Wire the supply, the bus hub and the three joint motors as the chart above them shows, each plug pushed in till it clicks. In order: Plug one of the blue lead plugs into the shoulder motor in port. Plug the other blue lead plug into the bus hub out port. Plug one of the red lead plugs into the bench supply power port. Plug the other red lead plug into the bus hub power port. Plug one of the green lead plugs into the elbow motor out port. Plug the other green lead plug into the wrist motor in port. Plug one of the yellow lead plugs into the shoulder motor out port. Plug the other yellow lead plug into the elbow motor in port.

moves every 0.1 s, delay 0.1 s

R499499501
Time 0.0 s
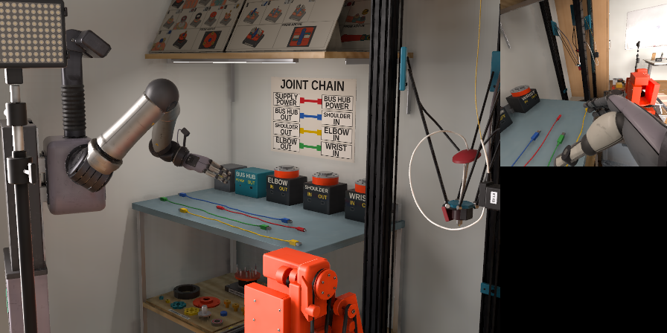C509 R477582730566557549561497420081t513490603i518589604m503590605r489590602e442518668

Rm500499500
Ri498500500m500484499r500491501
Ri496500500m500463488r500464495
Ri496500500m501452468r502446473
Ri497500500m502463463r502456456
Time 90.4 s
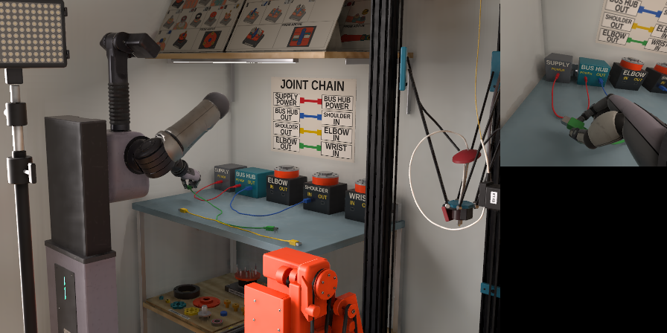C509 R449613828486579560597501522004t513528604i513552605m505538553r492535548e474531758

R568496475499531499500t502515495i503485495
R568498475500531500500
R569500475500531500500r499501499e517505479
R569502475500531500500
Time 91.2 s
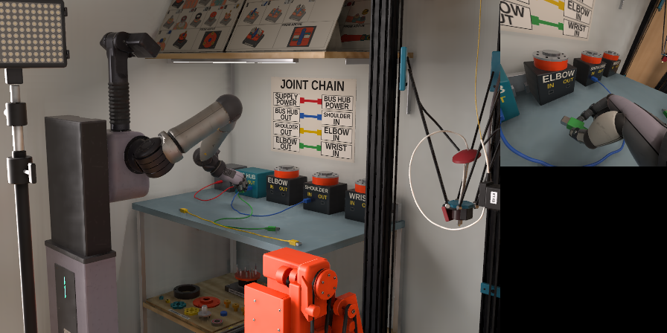C509 R499613811529579553587500451004t513528604i513551605m505538553r491536547e484534744

R557508491500526500500t502513495i502487495
R548509502500523500500t501512496i501489496
R536509511500518499500t502513496i502487496
R525507514500513499500t502515495i503486495
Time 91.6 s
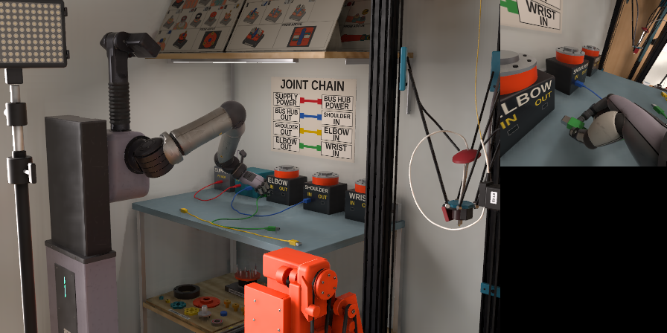C509 R518617809543580543570500429004t514528604i513551605m505538553r491536547e486540747

R513504511
R505501506500503500500t501514495
Rt501512496i501487495
Rt501507498i500492497
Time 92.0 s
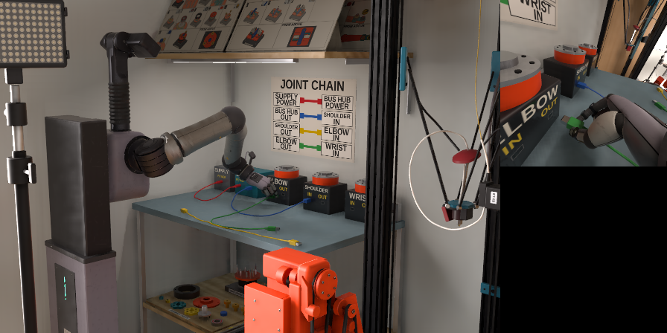C509 R522618812545580540565500424004t514528604i514552605m505538553r491536547e486543751

Rt501506499i500493498
Ri500493498m500500501r500499501
hold
Rt500507498
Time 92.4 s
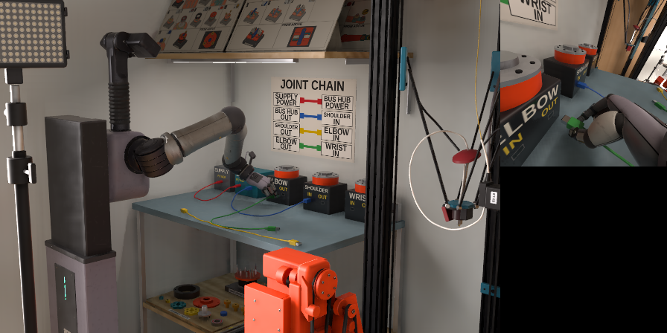C509 R521618812545580540565500424005t514527605i513552605m505538554r491535548e486543751

Rt501511497i502490497
Rt501511496r500501500
Ri502489496m500500499r500501499
Rt500511496i501488496
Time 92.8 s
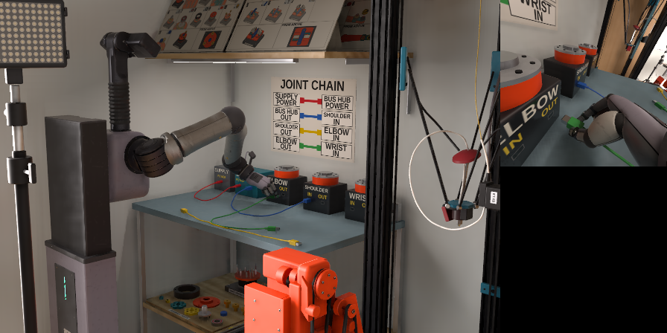C509 R521618812545580540565500424004t514528604i513552605m505538553r491536547e486543751

hold
hold
R503499505498497499500
R507500509497494498500
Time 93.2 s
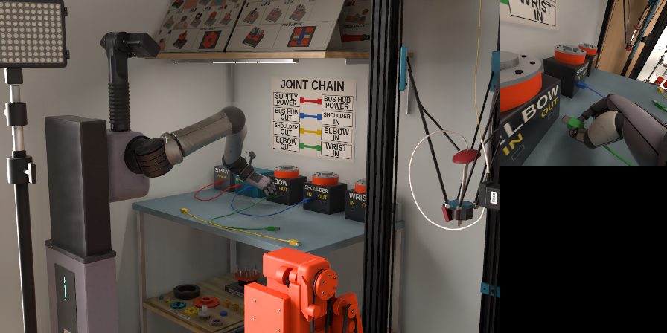C509 R522618812545580540566500425004t514528604i513551605m505538553r491536547e485543751

R509500511497494499500
R508500509
R506499507
R504499505
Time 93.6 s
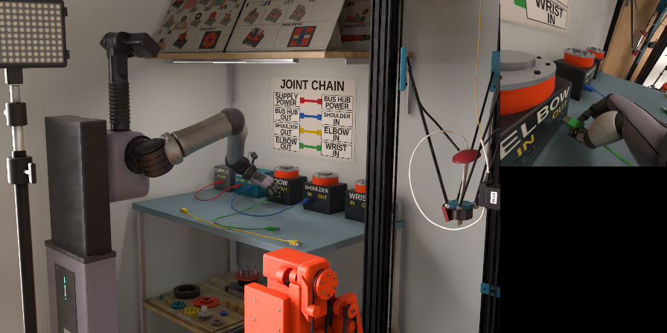C509 R525618816544581540570497428004t514528604i513551605m505538553r491536547e485544753

R503499504
R502499504
hold
R500499502
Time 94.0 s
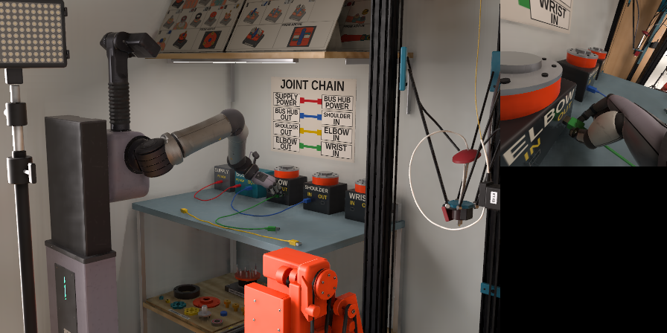C509 R526618817544581540570497429004t513528604i513552605m505538553r491536547e485545754

Rt501512496i502487496
Rt501514495i502485495
Rt502517494i503483493
Rt502519493i504480492
R501500502t503527488i505473487
R503500504t504529486i505470484
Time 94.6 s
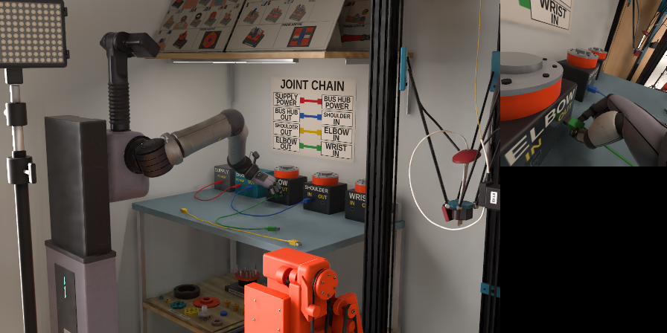C509 R526618817544581540570497428003t514529604i517552606m505538553r491536547e485545754

R504499508501501499500
R504500510500503499500
R504500510500504500500
R504500509500503500500
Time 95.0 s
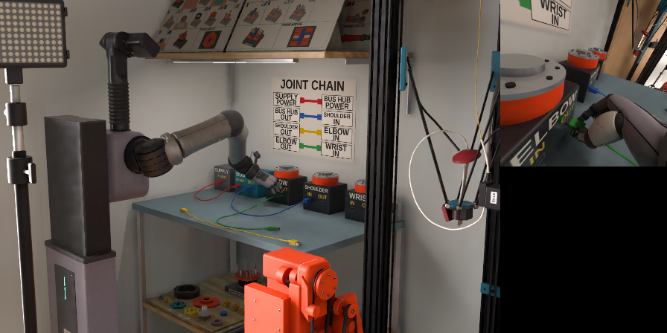C509 R527618818545580539568497427003t512530604i513552605m505538553r491536547e484547756

R505500509501502500500
R505501509
R505501509
R506501509t509527486
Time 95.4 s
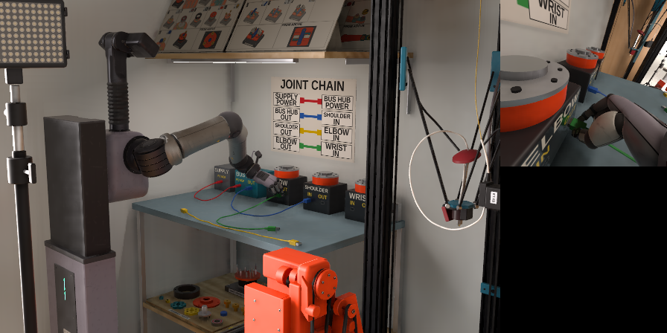C509 R528618819546580538566498425002t509530604i513552605m505538553r491536547e484548757

R506501509
R506501508t507528486
R504501507
hold
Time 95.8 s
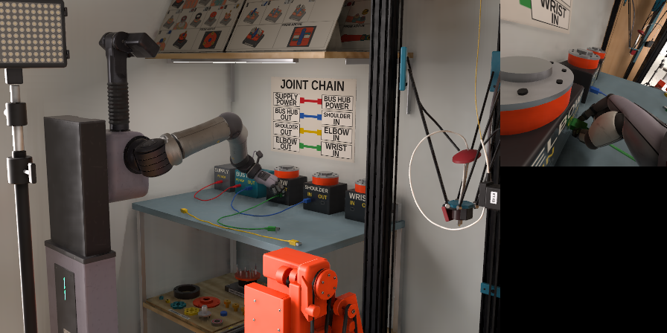C509 R529618820546580538566498425002t509531603i513552605m505538553r491536547e484548758

R504501506
R504501506
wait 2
R501501503500498499500
R499501500500497499500
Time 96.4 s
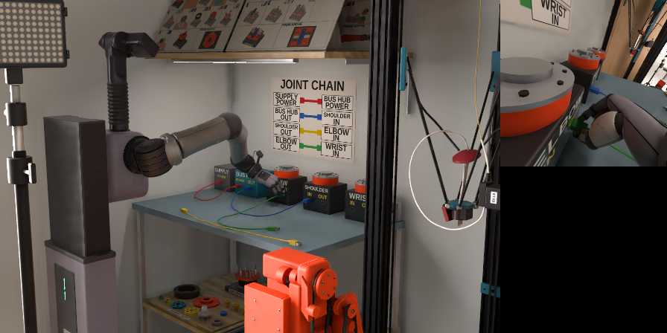C509 R529618820546580538566498425002t508531603i513552605m505538553r491536547e484548758

R498501498500496500500
R497500497
R497500497500498500500
Rt505525488i505472486
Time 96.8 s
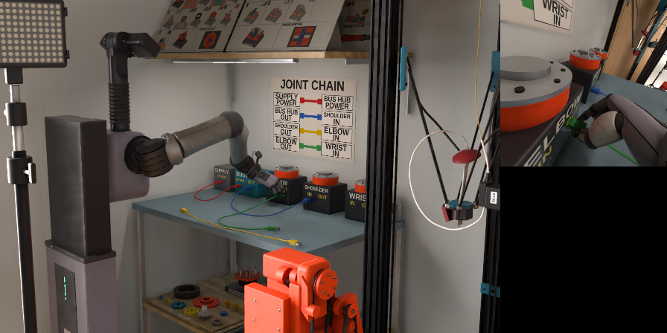C509 R528618819545580539568498427002t511530604i513552605m505538553r491536547e484547756

Rt504522491i504476490
Rt504524489i505473487
Rt504527487i504471485
Rt504529486i505470484
R498499500t502515494i502484494
R499499500t500499500i501500500
Rt500498500i500502500
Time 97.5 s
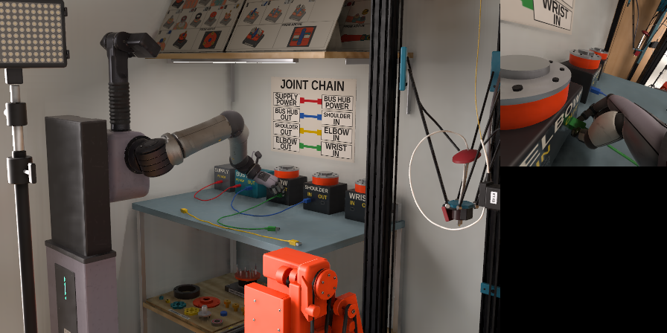C509 R528618819545580540569497427003t511529604i513552606m505538553r491536547e484547755

R500500500t500497500i500503500
Rt500497500i500503500
Rt500497500i500503500
Ri500502500
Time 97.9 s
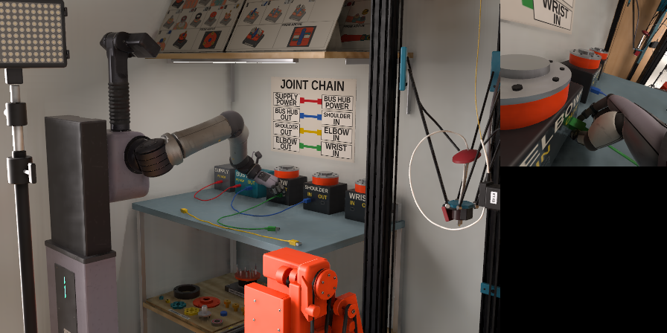C509 R529619819545580539569497427009t511526604i514556606m505538553r491536547e484547756

Rt501497500i500500499m500499504r500499504
R498498500i499499500m500500505r501498505
Rm500500505r501498506
R495494497t501496500i499503500m500500505r500499505
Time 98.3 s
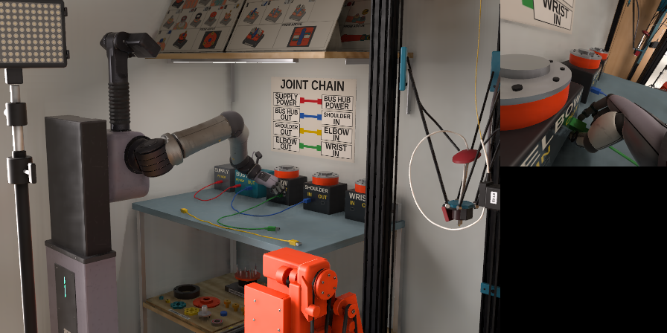C509 R529619819545580539569497427011t512523604i513557605m505537557r491535551e484547756

R488486490500502500500m500500502
R481479478500505500500m500500502r500500502
R475476463500510499500m500500502
R475478450501514499500
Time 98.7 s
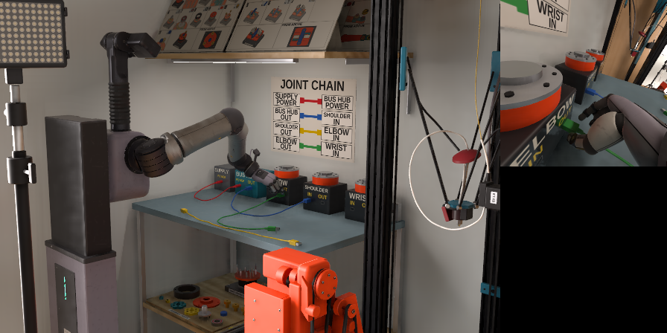C509 R525614815546580538566497425016t512520604i513559605m505537560r491534555e485541751

R477485441501518499500
R480491435501521499500m500500501e507487468
R482495433500523499500
R483498433500524499500
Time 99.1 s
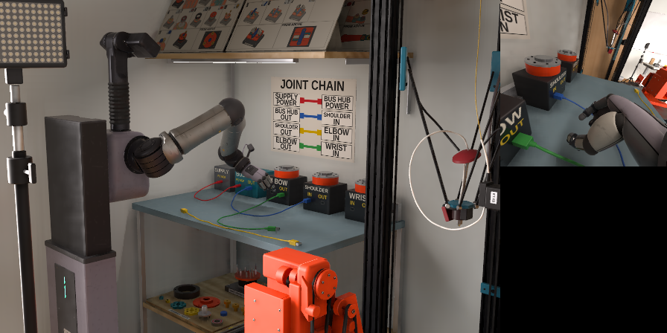C509 R517609791555579527546498411016t512519604i513560605m505537562r492534555e487535740

R483500432500524499500
R483503432500524499500
R483504433501525499500e503496468
R484506433501525499500e499494471
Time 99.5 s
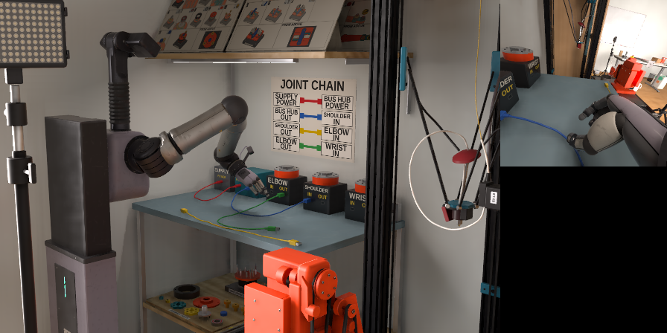C509 R512609770561578513523498403016t512519604i513560605m505537562r492534555e488533728

R484508433500525499500
R484509437500524499500e499497470
R485508443500522499500e497495475
R488507453500518499500e497495479
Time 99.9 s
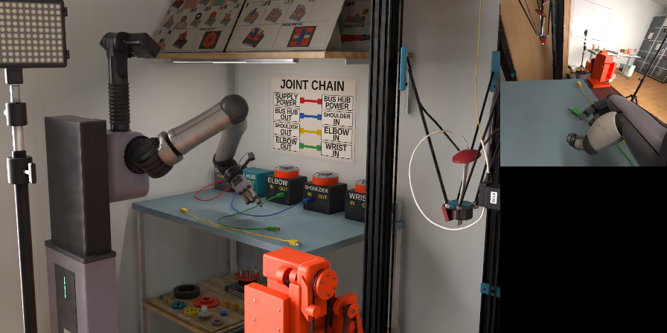C509 R507612747563577496495500400016t512519604i513560605m505537562r492534555e488531718

R490506463500514499500
R493504474500510500500
R496502486500506500500
hold
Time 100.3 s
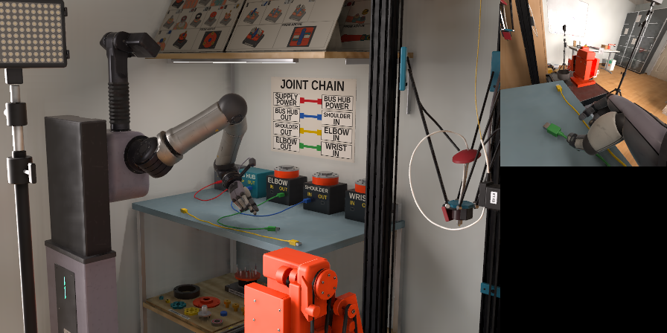C509 R504614734563577487479500402016t512519604i513560605m505537562r492534555e487531712

hold
hold
hold
hold
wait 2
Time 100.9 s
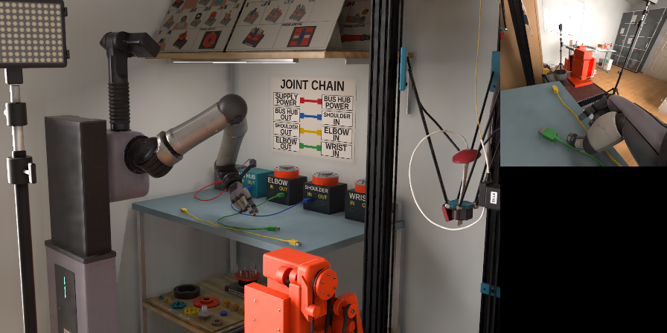C509 R504614733562577486478500403016t512519604i513560605m505537562r492534555e487531712

hold
R505505500
R512510500500499500500
R518515499500498500500
R520517499
R519517499500498499500
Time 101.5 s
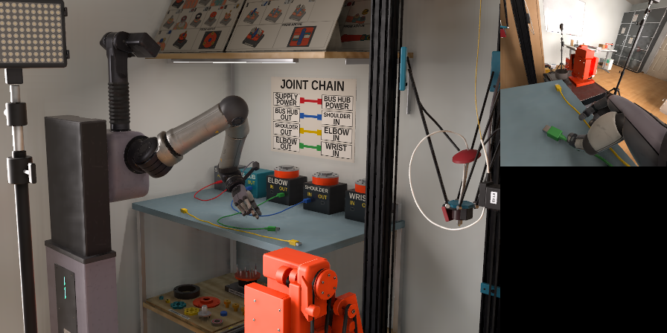C509 R509618733563577486479500402016t512519604i513560605m505537562r492534555e489533713

R518517499
R515515500
R511513499500499500500
R507511499
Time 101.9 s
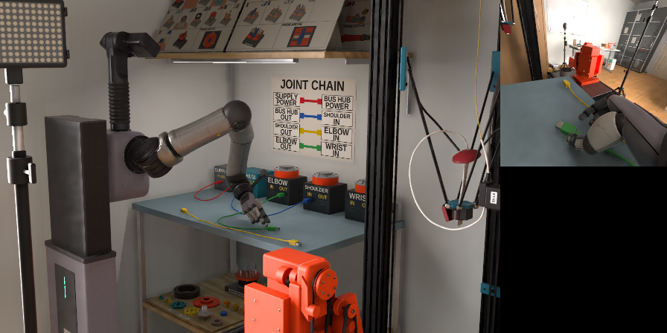C509 R515624733563576487480500402016t512519604i513560605m505537562r492534555e491537715

R504508499
hold
hold
hold
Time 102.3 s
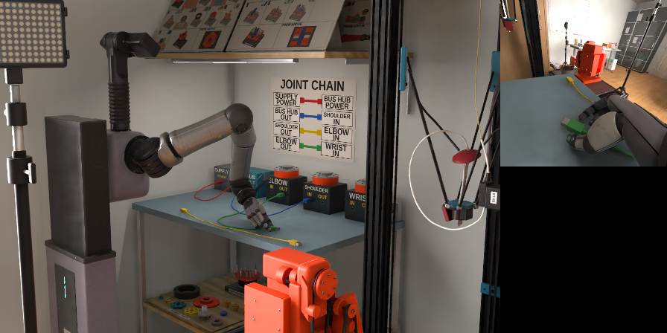C509 R517627732563576488481500402016t512519604i513560605m505537562r492534555e492538716

Rt500503501i500496500
Ri500495500
Rt500504500i500495500
Rt500505500i500495500
Rt500505500i500495500
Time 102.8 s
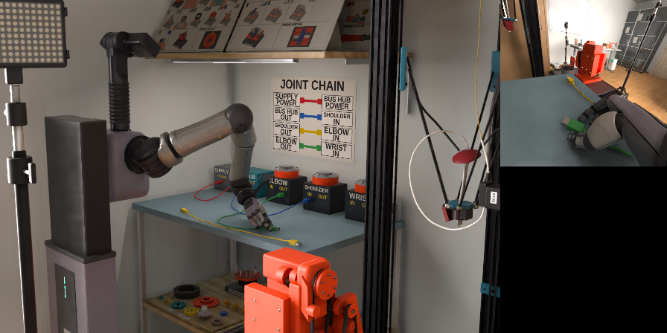C509 R517627732563577488481500402010t513523604i513554605m505537562r492534555e492538715

Rt500504500i500495500
Rt500505500i501495500
Rt500504499i500496499
Rt501509497i502491497m500500498r500500499
Rt501514495i502486494m500500497r500500497
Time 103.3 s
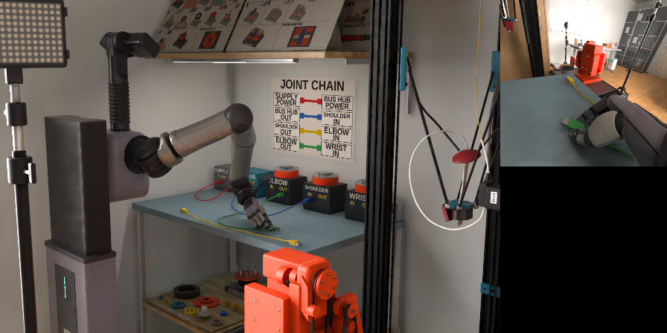C509 R517627732563577488481500402006t513526605i513551606m505537562r492534555e492538715

Rt501515495i502486494
R499500501t501516495i502485495m500500497
R499499501r500500498
R499492501m500500497r500500498
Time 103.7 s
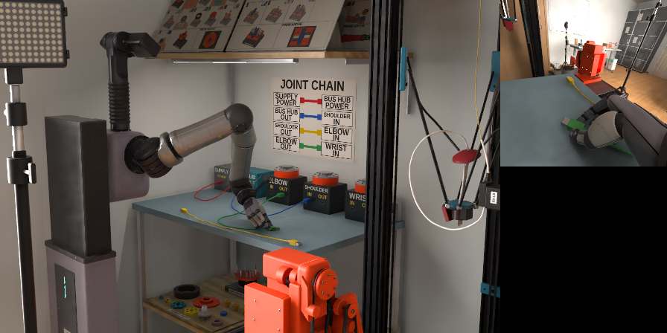C509 R517627732563577488481500402004t512527604i513550605m505537558r492534552e492538716

R501483501500498500500t502515495i503485494r500500498
R509472502500493500500
R520466505500488500500m500500498r500500498
R536469509499481500500
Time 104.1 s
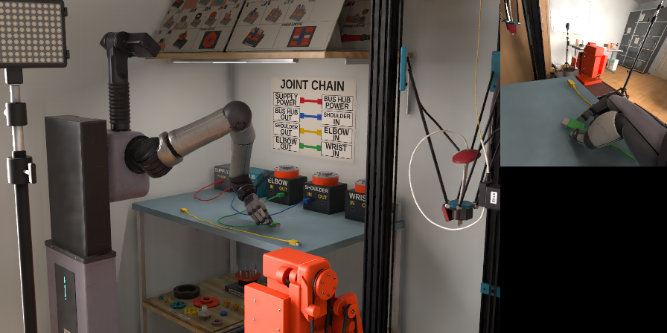C509 R519620733564577491485500401004t512527604i514550605m505537556r492534550e489533711

R551476513499476500500
R560484515499472500500m500500498r500501498
R564489517500471500500
R566495517500470500500
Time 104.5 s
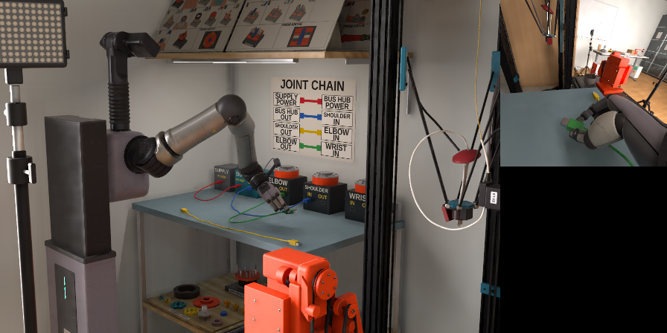C509 R536613738563577509514500401004t512527604i514550605m505537554r492535548e487531706

R567501517500470500500
R566506518499471500500
R563509519499473500500
R554510521500478500500
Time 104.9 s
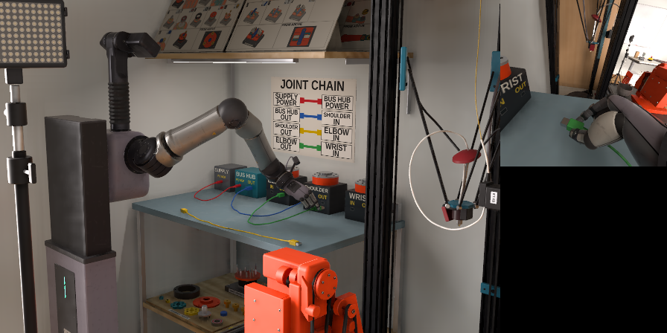C509 R559614745556578529546500411004t512527604i514550605m505537553r492535547e489536706

R544510522500483500500
R532509521501488500500
R523508518501492500500t503516495r500501500
R513505512501495500500
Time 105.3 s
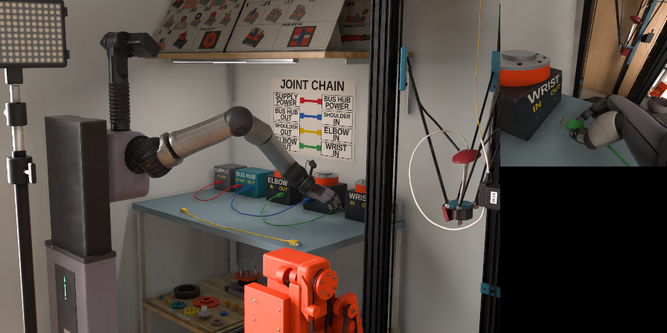C509 R574617752549578539563500422004t512527604i514550605m505537553r492535547e493541712

hold
R500500502500499499500
hold
hold
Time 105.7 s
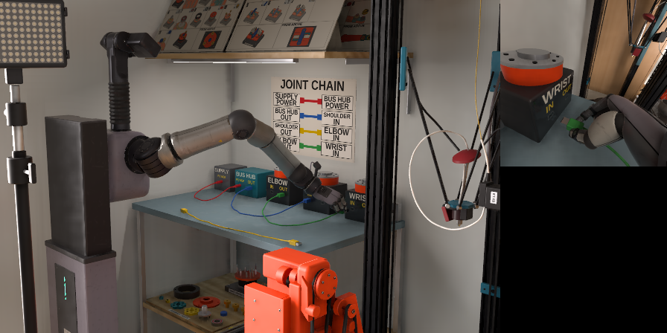C509 R577618754548578541565500424004t513527605i514550605m505537553r492536547e494543714

R499499501
hold
hold
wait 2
R504499505501501501500t503515495
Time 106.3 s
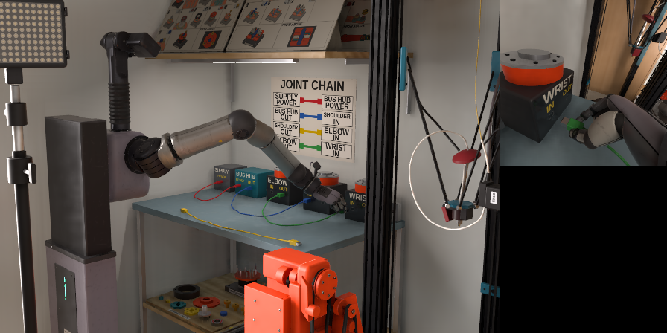C509 R577618755548578541565500424004t513527605i514550605m505537553r492536547e494543714

R509499509501502501500
R511499511501502501500
R509499510
R506499507
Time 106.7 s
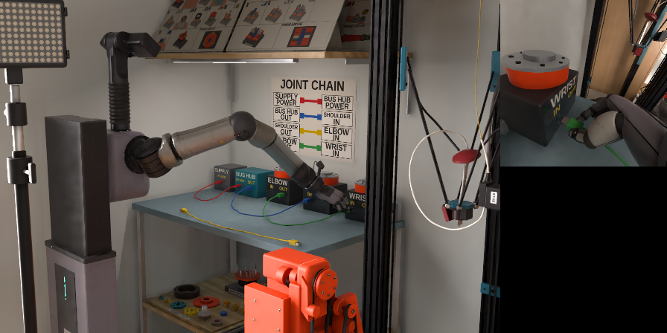C509 R580618758548578541564501423004t514527605i514550605m505537553r492536547e494545718

R504499505
R503498504
R502499504
hold
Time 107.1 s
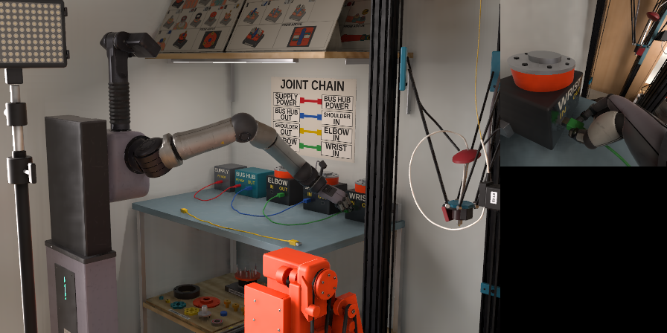C509 R582618759548578541564501423004t513527605i514550605m505537553r492536547e495546720

hold
hold
R502499504500501499500t504519493i502483493
R504499507t505528487i504474487
R505499509500502500500t506532484i506471484
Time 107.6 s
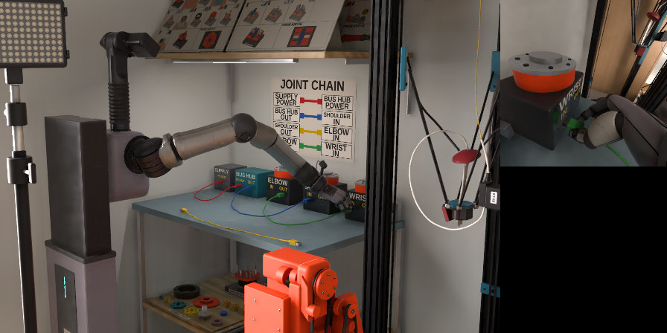C509 R582618759548578540563501422004t513527604i513550605m505537553r492536547e495546721

R505499510500503500500i506470484
R504500510500504500500i507470483
R504500511
R504501511500502500500
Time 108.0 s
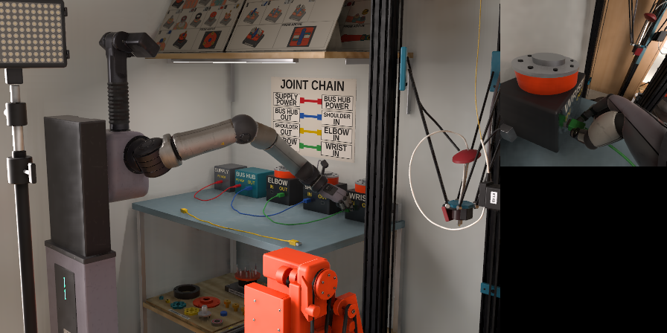C509 R583618761550578538560501420003t511529604i513550605m505537553r492536547e495548724

R505500510
R506500510
R506501509
R505500508
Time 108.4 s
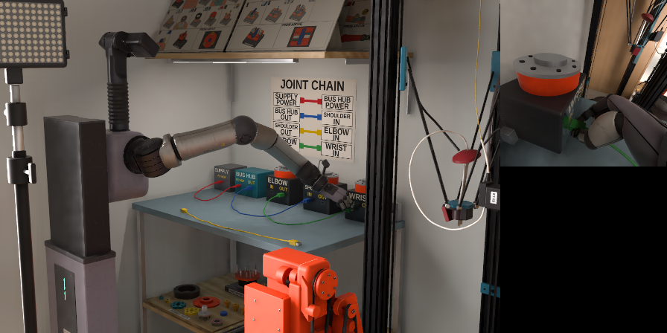C509 R584618762550578537558501419002t510530604i513551606m505537553r492536547e495549726

R505500509
hold
R504501509501499499500t511529486
R504501508t508529485i507468482
